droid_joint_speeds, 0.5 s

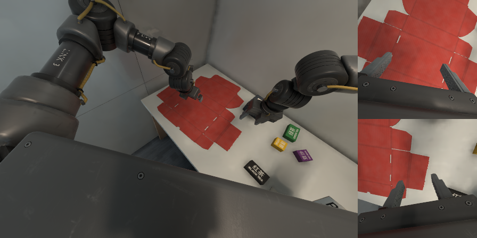R joints 104 39 -110 125 -70 -6 3, 464 -236 178, 15 6 -99, -14 -99 -8, 60. L joints 99 14 -112 109 -60 -27 -18, 559 56 165, 47 -17 -87, -34 -94 0, 110. Torso joints 753. Base. Camera 116 16 653, 50 12 -86, 23 -97 0

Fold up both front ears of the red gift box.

[0.02, 0.00, 0.00, 0.01, 0.00, 0.01, 0.01, 0.45, 0.01, 0.00, 0.00, 0.01, -0.01, 0.01, 0.01, 0.00, -0.078, 0.000, 0.000, 0.000]
